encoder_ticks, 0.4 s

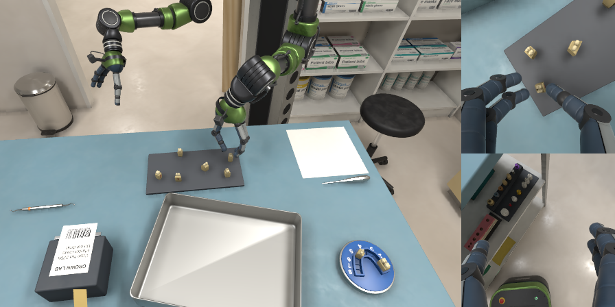R joints 12 2 96 46 -82 69, 582 -231 40, 49 0 -87, -2 -100 -1, 126, tips 0 -75 146, 12 74 147, -12 74 147. L joints 14 -5 114 30 -93 88, 485 291 66, 25 24 -94, 24 -95 -18, 26, tips 0 19 145, 12 -30 146, -12 -18 147. Torso joints 711. Base. Camera 923 680 703, -50 -44 -75, -69 73 3
2182,2076,3145,2570,1118,2832,126,0,-75,146,12,74,147,-12,74,147,2208,1991,3341,2388,993,3051,26,0,19,145,12,-30,146,-12,-18,147,711,0,0,2048

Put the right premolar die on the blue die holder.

2183,2076,3144,2571,1118,2831,126,0,-75,146,12,74,147,-12,74,147,2210,1983,3300,2389,1034,3026,27,0,20,146,12,-30,146,-12,-19,147,711,0,0,2048
